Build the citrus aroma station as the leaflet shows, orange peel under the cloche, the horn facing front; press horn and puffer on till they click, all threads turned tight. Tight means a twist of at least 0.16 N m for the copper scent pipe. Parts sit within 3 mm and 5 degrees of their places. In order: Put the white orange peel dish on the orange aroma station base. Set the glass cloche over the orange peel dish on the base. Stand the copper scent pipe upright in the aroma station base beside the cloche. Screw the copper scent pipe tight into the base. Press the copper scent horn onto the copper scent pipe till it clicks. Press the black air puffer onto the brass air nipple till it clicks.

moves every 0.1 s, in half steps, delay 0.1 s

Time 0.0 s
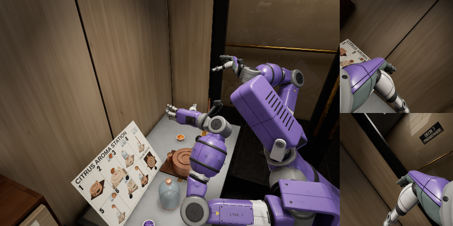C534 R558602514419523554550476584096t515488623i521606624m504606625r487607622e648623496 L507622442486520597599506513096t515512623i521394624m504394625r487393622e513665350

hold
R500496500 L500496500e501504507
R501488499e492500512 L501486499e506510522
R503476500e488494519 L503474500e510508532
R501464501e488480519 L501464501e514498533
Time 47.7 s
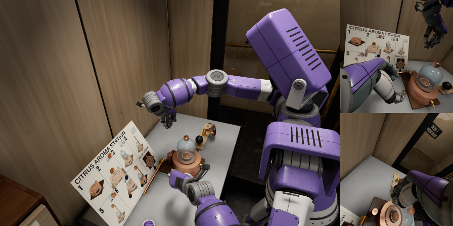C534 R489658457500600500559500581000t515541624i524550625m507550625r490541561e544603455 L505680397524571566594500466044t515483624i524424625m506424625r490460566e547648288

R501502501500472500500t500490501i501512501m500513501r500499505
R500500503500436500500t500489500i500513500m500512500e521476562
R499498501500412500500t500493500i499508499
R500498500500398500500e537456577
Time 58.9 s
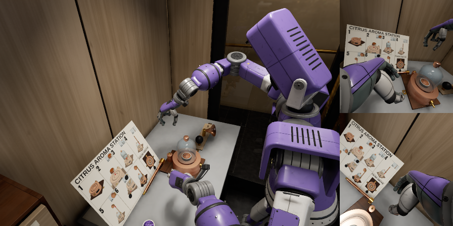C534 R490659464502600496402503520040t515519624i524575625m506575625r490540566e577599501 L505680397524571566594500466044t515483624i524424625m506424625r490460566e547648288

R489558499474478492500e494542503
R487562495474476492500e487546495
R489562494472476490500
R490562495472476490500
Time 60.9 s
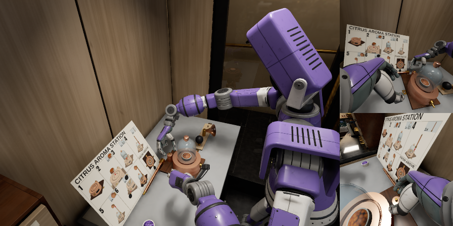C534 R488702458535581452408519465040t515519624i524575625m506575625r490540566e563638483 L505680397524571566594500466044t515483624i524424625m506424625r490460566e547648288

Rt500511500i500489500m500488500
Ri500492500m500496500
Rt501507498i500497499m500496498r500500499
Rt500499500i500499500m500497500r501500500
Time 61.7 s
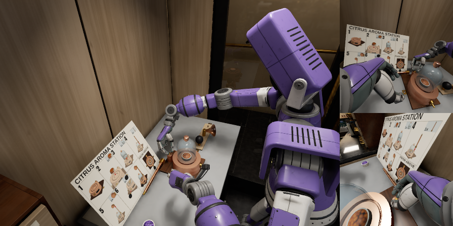C534 R488702458535581452408519465011t515534624i524560625m506560625r491540566e563638483 L505680397524571566594500466044t515483624i524424625m506424625r490460566e547648288

Rt500502500i500498500m500498500r499500500
Rt500501500i500498500m500499500r500500499
Rt499495502i500501501r500500499
Rt499494502i500503501m500504502r500500501
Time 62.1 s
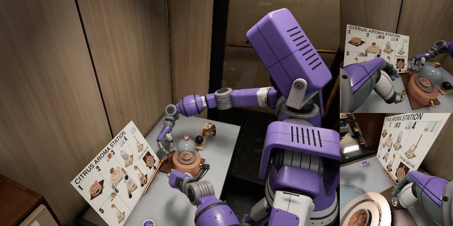C534 R488702458535581452408519465000t516541622i523556625m506556624r490540565e563638483 L505680397524571566594500466044t515483624i524424625m506424625r490460566e547648288

Rt499493502i501504501m500505502
R497488503t500490502i501508501m500511502 L495502494
R491468508m500508500 L484506485500504500500
R485440508503502503500t500495500i500505500m500504500e502462523 L470510473500510500500
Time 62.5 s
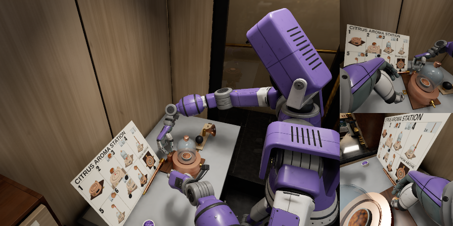C534 R488700458535581452408519465017t515532624i524562626m506564626r490540566e563638484 L505680397524571566594500466044t515483624i524424625m506424625r490460566e547648287

R481418503507506507500e514448539 L455514460500516500500
R483414494512512513500m500499500e531442553 L447516451500516500500
R493424480517518519500 L446514449500514500500
R500438467520522522500 L455514457500512500500
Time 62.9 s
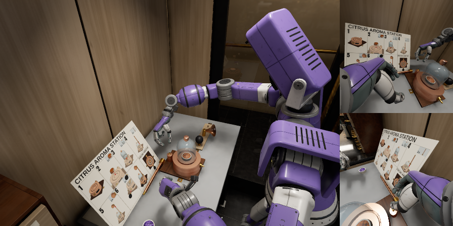C534 R484685458526586456405515472022t515529624i524565625m506566626r490540566e566629490 L496683388531571563590500456044t515483624i524424625m506424625r490460566e542636284

R502442463521524524500 L468508470501510501500
R502448460521524524500 L481506482501508499500
R502456458520522525500
R501470453519522524500
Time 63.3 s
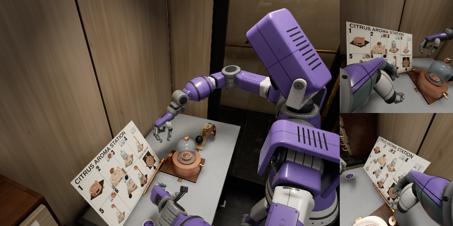C534 R484674451504595468401501490022t515528624i524565625m506566626r490540566e573615499 L490685382535570562587500451044t515483624i524424625m506424625r490460566e542636285

R498482448520522522500
R497500446521522524500
R493516447521522524500
R491532449520524525500
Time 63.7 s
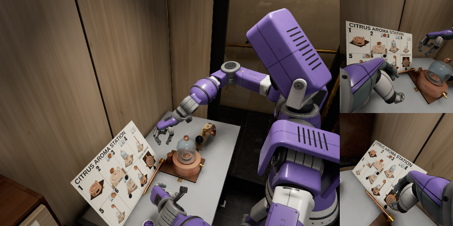C534 R483672441484597483401485504022t515528624i524565625m506566626r490540566e571609498 L490685382535570562587500450044t515483624i524424625m506424625r490460566e541636285

R491540454521524527500
R491548460523524525500e457560450
R489552464523524525500e456558440
R489556464523522525500e458562433
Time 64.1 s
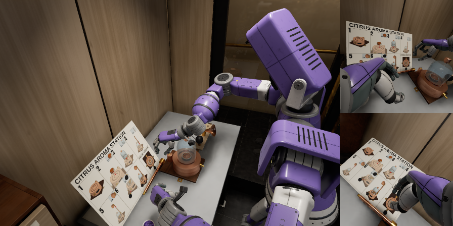C534 R481680433466594502407466516022t515528624i524565625m506566626r490540566e563621489 L490685382535570562587500451044t515483624i524424625m506424625r490460566e541636285

R490558466523522525500e463568426 L500500500
R490558468521522524500e469566421
R490558471520522522500e474564415
R491550473517520519500
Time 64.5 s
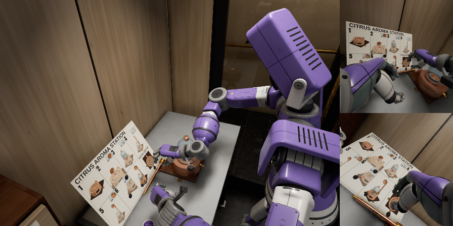C534 R478691426452585522418448524022t515528624i524565625m506566626r490540566e555634475 L490685382535570562587500451044t515483624i524424625m506424625r490460566e541636285

R495536480513514515500
R496518490508508509500
hold
R500504500
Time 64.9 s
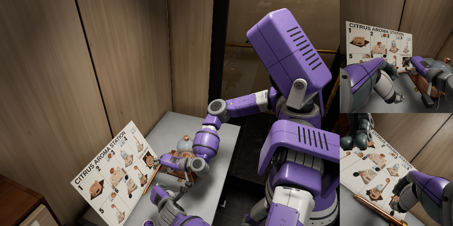C534 R477697423447578533426438527022t515528624i524565625m506566626r490540566e553643462 L490685382535570562587500451044t515483624i524424625m506424625r490460566e542636285

R500502500
hold
Re508516503
R500500497e525544507
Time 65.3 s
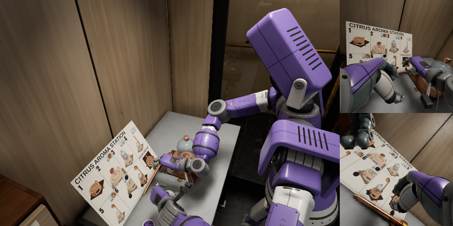C534 R477698423447578533426438526022t515528624i524565625m506566626r490540566e553643462 L490685382535570562587500451044t515483624i524424625m506424625r490460566e542636285

Re538564506
Re545570502
R500500503501500501500e547568495
Re550568487
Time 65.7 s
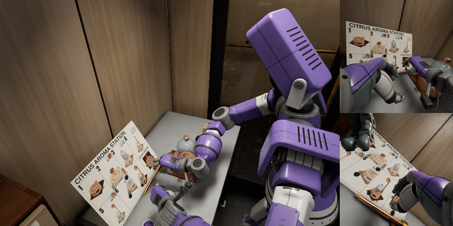C534 R477698423448579533425439527022t515528624i524565625m506566626r490540566e559654462 L490685382535570562587500451044t515483624i524424625m506424625r490460566e541636285

Re549564480
Re552562471
Re551560464
Re550554457
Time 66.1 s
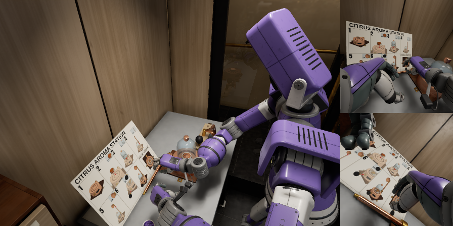C534 R477698423448578533425439526022t515528624i524565625m506566626r490540566e570668458 L490685382535570562587500451044t515483624i524424625m506424625r490460566e541636285

Re551550449
Re543540453
hold
hold
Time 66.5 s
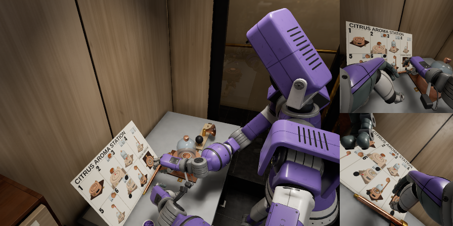C534 R477698423448578533425439526022t515528624i524565625m506566626r490540566e579678449 L490685382535570562587500451044t515483624i524424625m506424625r490460566e542636285

hold
hold
R501502501i500499500m500499500
R497516508t500503499i500498499m500498499
R492532515503500500500t501510498i499495499m500494498r500500498
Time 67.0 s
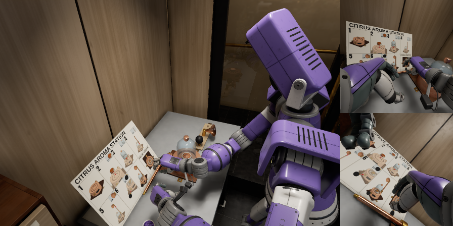C534 R477698423447578533426438526022t515528624i524565625m506565626r490540566e580679448 L490685382535570562587500451044t515483624i524424625m506424625r490460566e541636285

R489544521t500502500i500499500m500498500r501500500
R489550524503502500500t501509498i499496499m500496499r500500499
R489550524501502501500t500496502i500501501m500502501r500500501
R489546521501502501500t500496501
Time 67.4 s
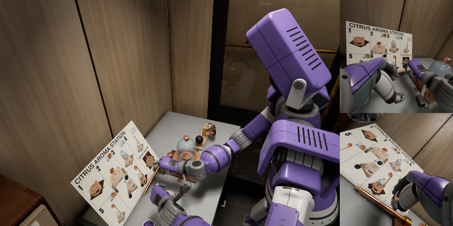C534 R475706427447577535426438526012t515534623i523562625m506562625r490540565e580679448 L490685382535570562587500451044t515483624i524424625m506424625r490460566e541636285

R491534517
R489524512
R490518509t500499500
R490516507
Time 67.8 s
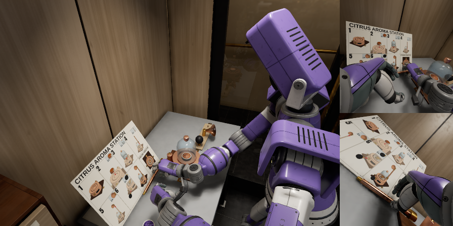C534 R472714431447577536427437526017t515531624i523563626m506563625r490540566e579678447 L490685382535570562587500451044t515483624i524424625m506424625r490460566e541636285

R490516507
R490516507
R494510505
hold
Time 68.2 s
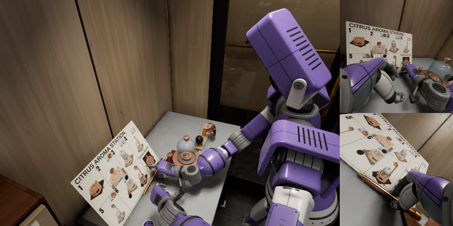C534 R470717433447577536427437526017t515531624i523563626m506563625r490540566e578677446 L490685382535570562587500451044t515483624i524424625m506424625r490460566e541636285

hold
Rt500498501
Rt500497501
hold
Rt500496501e509506486
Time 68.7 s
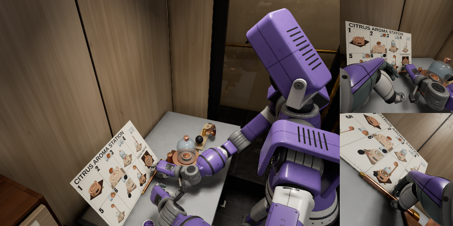C534 R470717433447577536427437526016t515532624i523563626m506563625r490540566e577677446 L490685382535570562587500451044t515483624i524424625m506424625r490460566e541636285

Re517514471
R499502499t499496501e522516461
Rt499496501e522516459
R500502500t500495501e520514460
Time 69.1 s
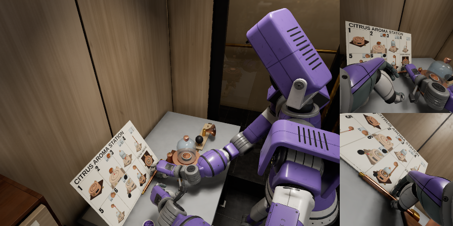C534 R470717433447577536427437526016t515532624i523563626m506563625r490540566e580679441 L490685382535570562587500451044t515483624i524424625m506424625r490460566e542636285

Re517510465
hold
Rt501494501
hold
